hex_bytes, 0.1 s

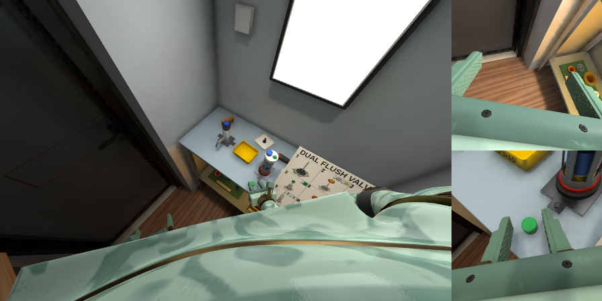R 140 707 261, -17 57 81, 98 1 20, 39. L -277 647 71, -36 61 70, 89 0 45, 110. Base. Camera 749, 0 84 54, 100 0 0

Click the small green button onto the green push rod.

7EB805829800800800A5E800800800800800800000800800800
